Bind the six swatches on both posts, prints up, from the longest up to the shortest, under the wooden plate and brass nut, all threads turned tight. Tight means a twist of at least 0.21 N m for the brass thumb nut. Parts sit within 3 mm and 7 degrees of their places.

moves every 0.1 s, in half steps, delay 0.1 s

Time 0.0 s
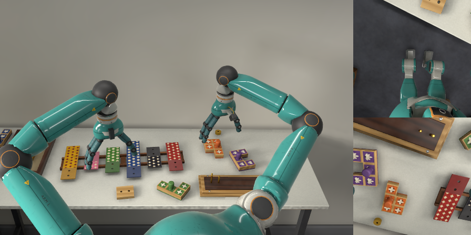C535 R544714538500600500409500459126t500425646i512574647m488574647e605677501 L452700485500600501592500540126t500575645i512426647m488426647e401664436

hold
B501498500
B502494499
B504488498
B506482497
B507476496
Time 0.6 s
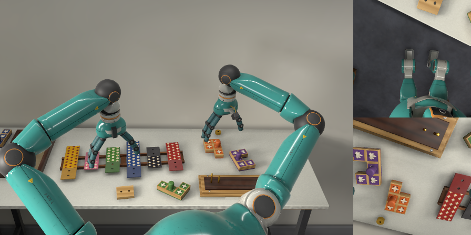C535 R547714540500600500409500460126t500425646i512574647m488574647e607677503 L455700488500600501592500540126t500575645i512426647m488426647e403664438

B509471495
B510468494
B511466494
B511465494
B511465494
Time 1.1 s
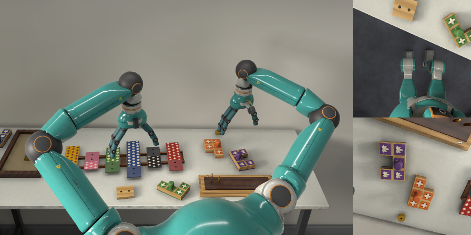C535 R563714551500600500408500461126t500425646i512574647m488574647e622677512 L470700501500600501592500538126t500575645i512426647m488426647e416664451

B510466494
B510468494
B509471495
B508476495
B506481496
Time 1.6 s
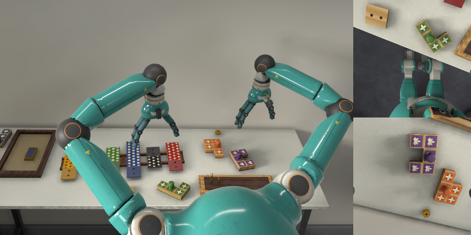C535 R580714562500600500407500463126t500425646i512574647m488574647e639677522 L487700514500600500593500536126t500575645i512426647m488426647e432664466

B505486497
B503492499
hold
hold
hold
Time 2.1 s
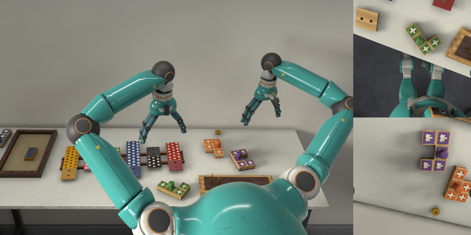C535 R585714565500600500407500464126t500425646i512574647m488574647e645677525 L491700518500600500593500535126t500575645i512426647m488426647e437664471

hold
hold
R530500478 L488518510500468500500t500493500i500507500m500507500
R561500455e555538468 L475536518500436500500t500488500i500512500m500512500
R579500445e567548456 L470546524500418500500t500489500i500511500m500511500
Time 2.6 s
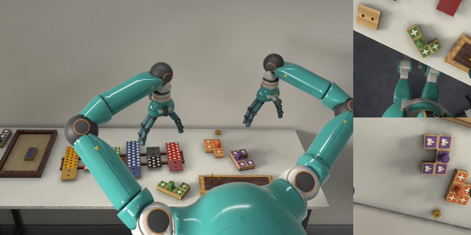C535 R589714562500600500407500464126t500425646i512574647m488574647e647678524 L489702519500600501586500550124t500571646i512430647m488430647e437665471

R583502446e562542449 L468548525500412500500t500491500i500511500m500511500
R575500447 L466550527500410500500t500493500i500511500m500511500
R564500453 L466552527500410500500t500494500i500511500m500511500
R539500471 L466552527500410500500t500494500i500511500m500511500e492508499
L465550529500410500500t500494500i500511500m500511500e489518504
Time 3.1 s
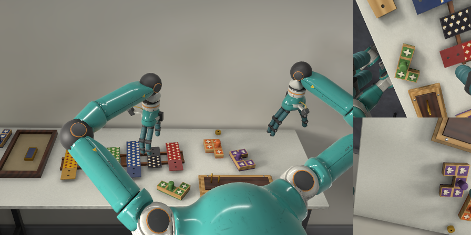C535 R609714548500600500407500464126t500425646i512574647m488574647e663689511 L480716526500600500522500598092t500557646i512448647m488448647e433668469

L465550529500410500500t500493500i500504500m500504500e489524508
L466552527500410500500t500492500i500504500m500504500
L468550525500410500500t500491500i500503500m500503500
R500500500500500502500 L468550527500410500500t500499500i500504500m500504500
L466550527500408502500t500489499i500513499m500513499
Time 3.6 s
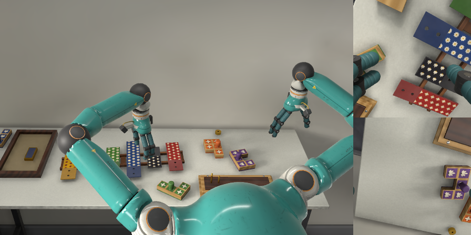C535 R609714548500600500407500464126t500425646i512574647m488574647e664690509 L471730533501600500441500581073t500546646i512456647m488456647e430673471

L466550527500410502500t500498500i500501500m500501500e501508508
L468554525500410500500t500498500i500501500m500501500e502508510
L472558524500412498500t500502500i500494500m500494500e500512510
L480564515498420498500
L489566508499434496500i500497500m500497500
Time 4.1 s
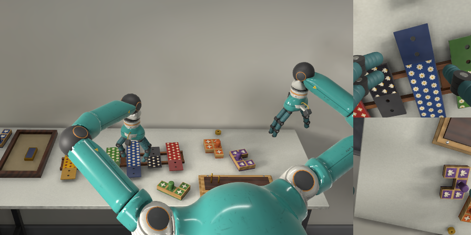C535 R609714548499600500407499464126t500425646i512574647m488574647e664690509 L462745540501600500401501511067t500543646i512459647m488459647e430676473

L495542503501462496500
L500514500
hold
hold
L498520514
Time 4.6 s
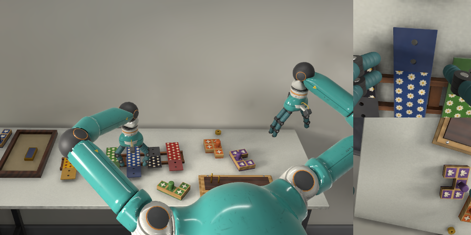C535 R609714548499600500407499464126t500425646i512574647m488574647e664690509 L462752541503600500401503487069t500544646i512458647m488458647e429679474

L498540526500502502500
L499544520
L499534508
L500520502
hold
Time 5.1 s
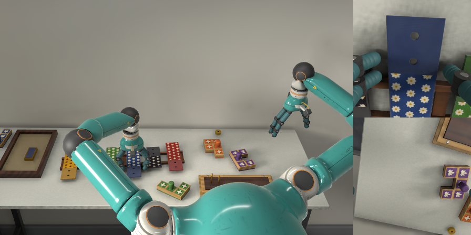C535 R609714548499600500407499464126t500425646i512574647m488574647e664690509 L461761545502600500401502488069t500544646i512458647m488458647e431683479

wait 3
L500498500
hold
L500498500
hold
hold
Lt500496500i500504500m500504500
Lt500495500i500505500m500505500
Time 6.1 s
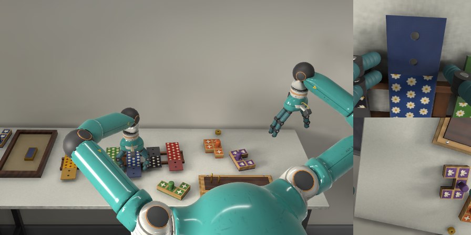C535 R609714548499600500407499464126t500425646i512574647m488574647e664690509 L461761545502600500401502488069t500544646i512458647m488458647e431683479

Li500505500m500505500
Lt500495500i500505500m500505500
Lt500495500i500505500m500505500
Lt500495500i500505500m500505500
Lt500495500i500505500m500505500
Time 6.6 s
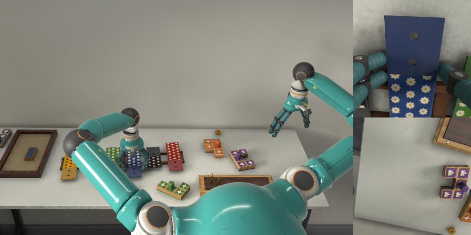C535 R609714548499600500407499464126t500425646i512574647m488574647e664690509 L461761545502600500401502488055t500536646i512465647m488465647e431683479

Lt500499500i500501500m500501500
Lt500494499i500504499m500504499
Lt500489498i500507499m500507499
Lt500486497i500510498m500509498
L500498500m500509498
L500494500t500487497i500511498m500511498
L500482500
L500474500
L500468500
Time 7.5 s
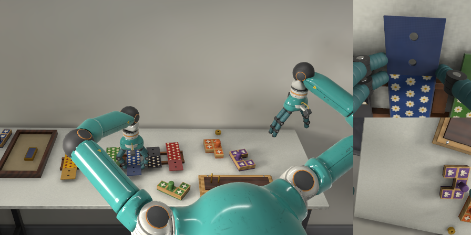C535 R609714548499600500407499464126t500425646i512574647m488574647e664690509 L461758545502600500401502488051t500534646i512466647m488466647e431683479

L500466500
L500478500
L500492500
hold
hold
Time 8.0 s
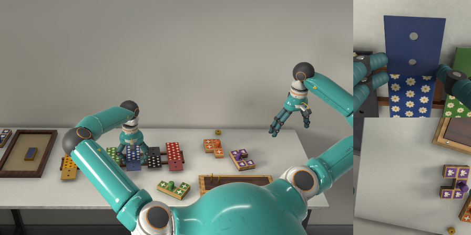C535 R609714548499600500407499464126t500425646i512574647m488574647e664690509 L461753545502600500401502488051t500534646i512466647m488466647e431680477

L506464499500502500500
L518432499500510500500
L553436496502530500500e524466504
L588462491500550500500
L607484490500562500500
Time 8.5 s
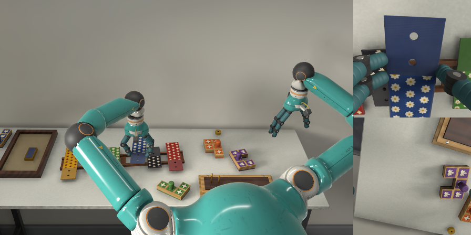C535 R609714548499600500407499464126t500425646i512574647m488574647e664690509 L469742544502600500400502504051t500534646i512466646m488466647e433676477

L613496489500566500500
L615500487500566500500
L615500487500566498500
L613500489500566498500
L613500489500566498500e565500540
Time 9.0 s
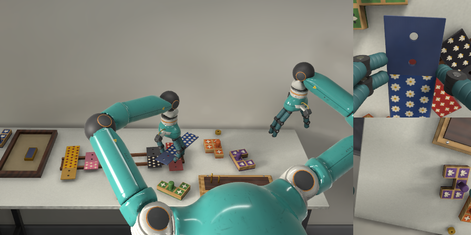C535 R609714548500600500407499464126t500425646i512574647m488574647e664690509 L500740541502600499421502561051t500534646i512466646m488466647e446674487

L615500489500566498500e571502539
L615498489500566498500e575506538
L613500489500566498500e580508534
L611502489500564498500
L597510490500556498500
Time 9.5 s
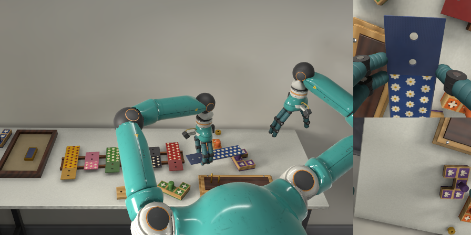C535 R609714548500600500407499464126t500425646i512574647m488574647e664690509 L531741538501600498472503596051t500534646i512466646m488466647e466675498

L574518493500544498500
L539514496500524498500
hold
hold
L498500500
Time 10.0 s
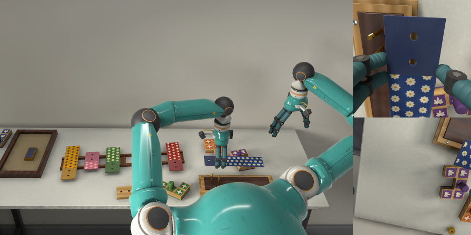C535 R609714548499600500407499464126t500425646i512574647m488574647e664690509 L544743537501600497498503600051t500534646i512466646m488466647e479679503

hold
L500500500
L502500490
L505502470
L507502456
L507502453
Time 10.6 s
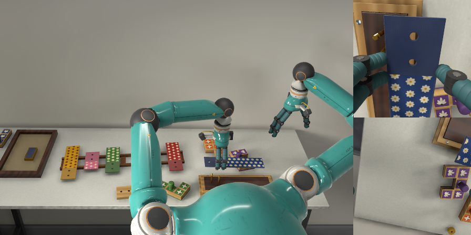C535 R609714548499600500407499464126t500425646i512574647m488574647e664690509 L544743534501600497498503600051t500534646i512466646m488466647e478678502

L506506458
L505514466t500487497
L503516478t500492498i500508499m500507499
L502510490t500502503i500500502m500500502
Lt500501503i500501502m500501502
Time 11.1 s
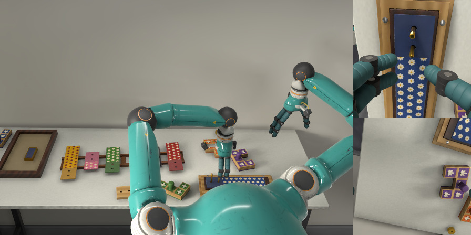C535 R609714548499600500407499464126t500425646i512574647m488574647e664690509 L546746524501600498498502600027t500521642i512477645m488477645e476677501

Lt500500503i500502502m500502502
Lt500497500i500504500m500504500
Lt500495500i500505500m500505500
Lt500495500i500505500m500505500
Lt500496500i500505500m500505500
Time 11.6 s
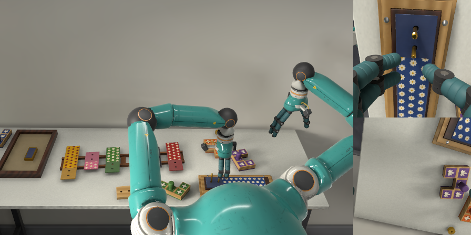C535 R609714548499600500407499464126t500425646i512574647m488574647e664690509 L546746524501600497498503600022t500520645i512481647m488480647e476677501

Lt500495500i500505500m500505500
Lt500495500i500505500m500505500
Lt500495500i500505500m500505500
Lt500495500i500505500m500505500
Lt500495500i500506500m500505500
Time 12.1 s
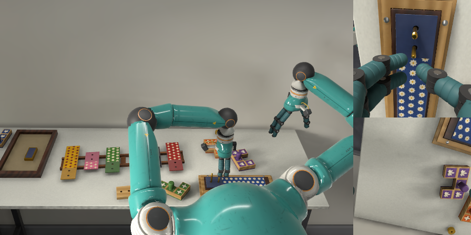C535 R609714548499600500407499464126t500425646i512574647m488574647e664690509 L546746524501600497498503600007t500512645i512488647m488488647e476677501

Lt500506500i500495500m500495500
L500498500t500516500i500485500m500485500
Lt500524500i500476500m500477500
L500496500t500527500i500473500m500473500
L492494501502498500500t500521500i500479500m500479500
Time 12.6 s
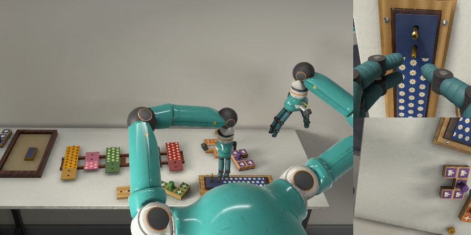C535 R609714548499600500407499464126t500425646i512574647m488574647e664690509 L546746524501600497498503600027t500523646i512479647m488478647e476677501

L461486502504488503500
L426482505504476503500
L400486509502468502500
L385496511502462502500
L379500510500460500500
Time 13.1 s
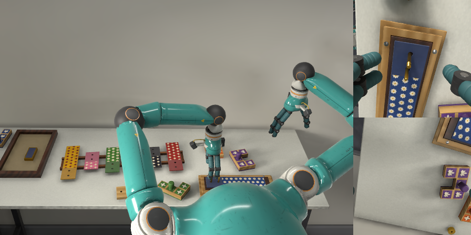C535 R609714548499600500407499464126t500425646i512574647m488574647e664690509 L532743525500600500482500598068t500544646i512458647m488458647e464674497

L379500510500460500500e410498450
L379500510500460502500e419500447
L379500510500460502500e425506446
L379502510498462502500e431510445
L379500510498462502500e438510444
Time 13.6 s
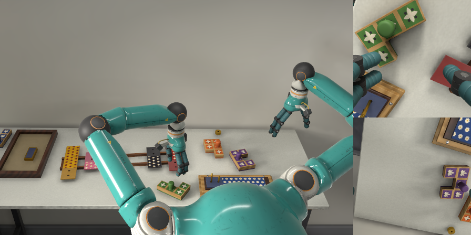C535 R609714548499600500407499464126t500425646i512574647m488574647e664690509 L499743527500600500447500585069t500544646i512458647m488458647e440674483

L379500510500460500500e446510445
L379500510502460500500
L379500512500460502500
L381500512500460502500
L381500510500460502500
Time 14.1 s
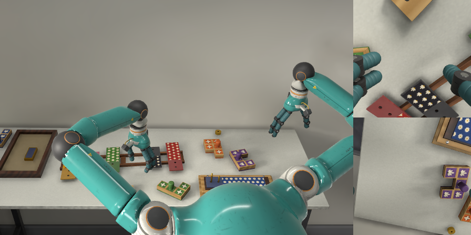C535 R609714548499600500407499464126t500425646i512574647m488574647e664690509 L466743530501600500420500560069t500544646i512458647m488458647e425678468

L379500510500462502500
L379500512500462502500e482510473
L379502510500460502500e487508480
L381500510500460500500e490512488
L381502510500462500500e494512497
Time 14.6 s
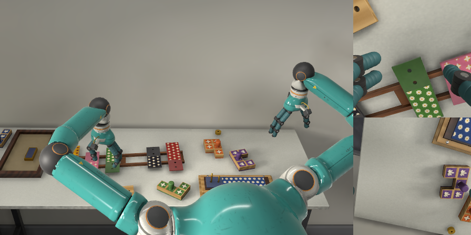C535 R609714548499600500407499464126t500425646i512574647m488574647e664689509 L433743532500600500404500526069t500544646i512458647m488458647e419682459

L385510511500462500500
L393518510500464500500
L408524508500470500500
L430524506502478498500
L463516503502488500500
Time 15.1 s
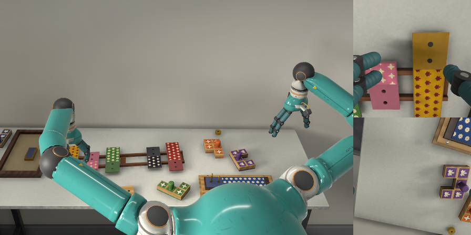C535 R609714548499600500407499464126t500425646i512574647m488574647e664690509 L404746535502600499400502493069t500544646i512458647m488458647e418687462

hold
hold
hold
L499520506
L498542510
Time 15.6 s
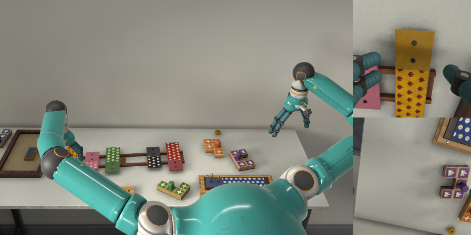C535 R609714548499600500407499464126t500425646i512574647m488574647e664690509 L399748535502600500401502487069t500544646i512458647m488458647e418688463

L500548510
L501542508500502498500
L499534504
L500526500500500500500
hold
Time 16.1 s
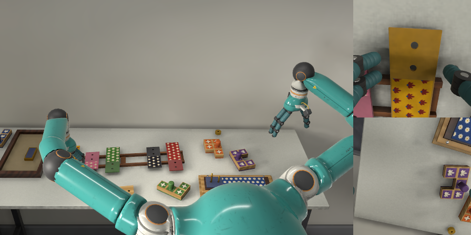C535 R609714548499600500407499464126t500425646i512574647m488574647e664690509 L399759537503600500401503488069t500544646i512458647m488458647e418693466

L500504500
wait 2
Lt500496500i500504500m500504500
Lt500495500i500505500m500505500
Lt500495500
Lt500495500i500505500m500505500
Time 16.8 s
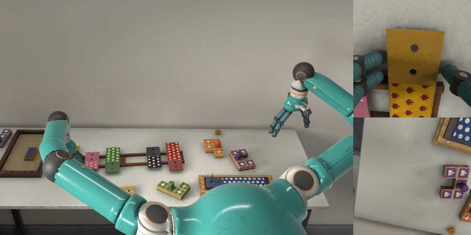C535 R609714548499600500407499464126t500425646i512574647m488574647e664690509 L399761537503600500401503488064t500541646i512460647m488460647e418694466

Lt500495500i500505500m500505500
Lt500495500i500505500m500505500
Lt500495500i500506500m500505500
Lt500499500i500501500m500501500
Lt500494499i500504499m500504499
Lt500489497i500507498m500507498
Lt500486497i500510498m500510498
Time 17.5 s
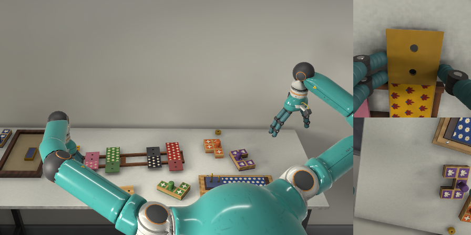C535 R609714548499600500407499464126t500425646i512574647m488574647e664690509 L399761537503600500401503488053t500536646i512466647m488466647e418694466

L500496500
L500492500i500511498m500510498
L500482500
L500474500
L500468500
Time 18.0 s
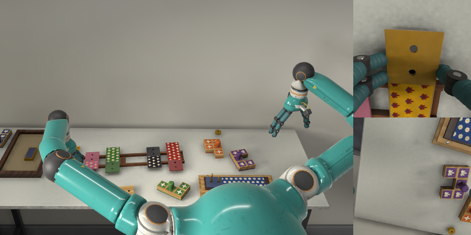C535 R609714548499600500407499464126t500425646i512574647m488574647e664690509 L399759537503600500401503488051t500535645i512466647m488466647e418693466

L498466500
L498478500
hold
hold
L512466500500504500500
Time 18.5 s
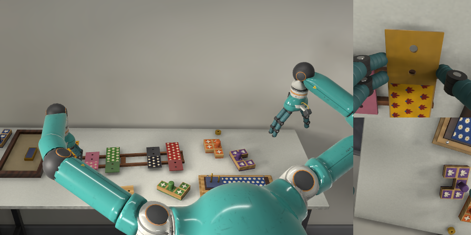C535 R609714548499600500407499464126t500425646i512574647m488574647e664690509 L399753537503600500401503488051t500535645i512466647m488466646e418691465

L529436498500510500500
L566444494500522500500e503464478
L601474489500534500500e500468476
L619492488500540500500
L623498488500540500500
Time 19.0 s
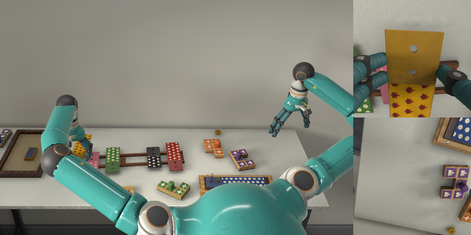C535 R609714548499600500407499464126t500425646i512574647m488574647e664690509 L412743536502600500400502504051t500535645i512466647m488466646e419684462

L625498489500540500500
L625500489500542498500
L623500488500542498500e517484521
L623500488498540498500e522480526
L623500488498540498500
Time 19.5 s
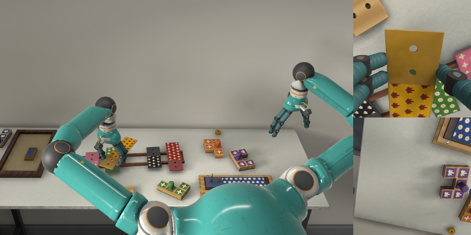C535 R609714548499600500407499464126t500425646i512574647m488574647e664690509 L446743533501600500409501541051t500535645i512466647m488466646e421681462

L623498488500542498500
L623500488500542500500
L623500488500540500500
L623500488500540498500e553484553
L623500486498542498500e559484553
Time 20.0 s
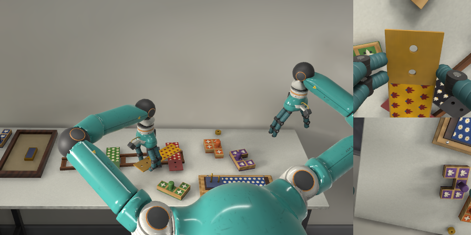C535 R609714548500600500407499464126t500425646i512574647m488574647e664690509 L479742530500600499431501573051t500535645i512466647m488466646e430677474

L623498486498542498500e565488554
L623500488500540498500e574492556
L623500488500540498500e579494552
L623500488500542498500
L623498488500542498500
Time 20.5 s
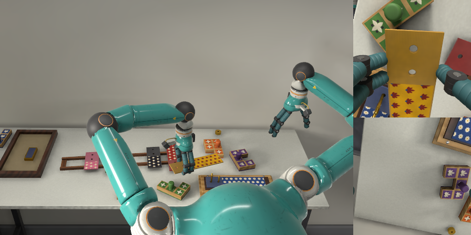C535 R609714548500600500407499464126t500425646i512574647m488574647e664690509 L513743527500600498464502593051t500535645i512466647m488466646e450674490

L619500490500540498500
L599512491500532498500
L570522492500524498500
L537518496
L512506500500504498500
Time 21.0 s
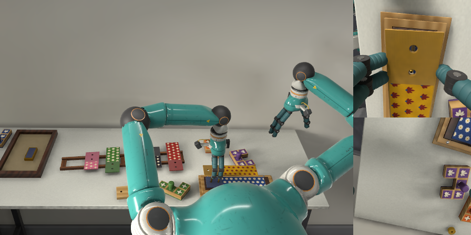C535 R609714548499600500407499464126t500425646i512574647m488574647e664690509 L541745524500600497496503600051t500535645i512466647m488466646e472676500

hold
L498500500
hold
L502502500500498498500
L504504503501498496500
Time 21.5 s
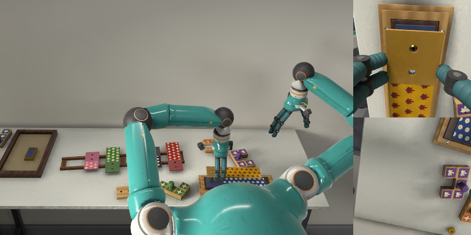C535 R609714548499600500407499464126t500425646i512574647m488574647e664690509 L543746524501600497498503600051t500535645i512466647m488466646e473677501

L502504502501500496500
L502504500
L500510500
L500516500
L500518500
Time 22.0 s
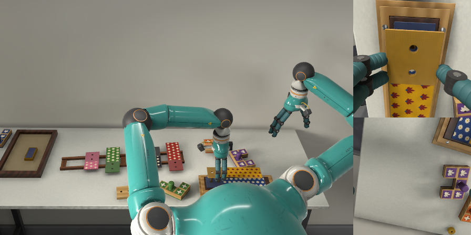C535 R609714548499600500407499464126t500425646i512574647m488574647e664690509 L543747524503600498498502600051t500535645i512466647m488466646e472678501

L500518500
L500522500
L500526498
L500530500e501510504
L500530500e501510504
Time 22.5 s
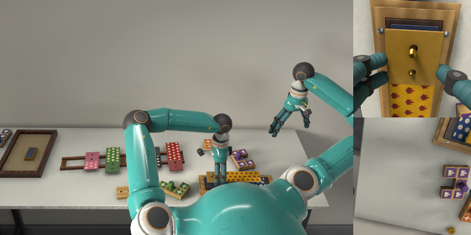C535 R609714548499600500407499464126t500425646i512574647m488574647e664690509 L543753524503600498498502600051t500535645i512467646m488467646e472681502

L500520500e504504503
Le502504502
hold
L500500500
Lt500490498i500507499m500507499
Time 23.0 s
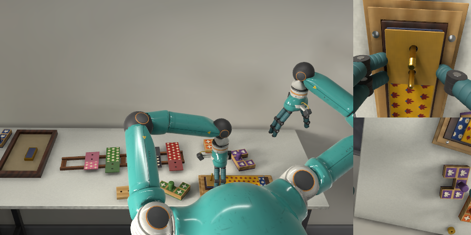C535 R609714548499600500407499464126t500425646i512574647m488574647e664690509 L543757524503600498498502600051t500535645i512467646m488467646e473682503

L500498500t500497500i500503500m500503500
Lt500501500i500499500m500499500
L500496500t500502500i500498500m500498500
L500490500t500503500i500497500m500497500
L500464500502500502500t500504500i500496500m500496500
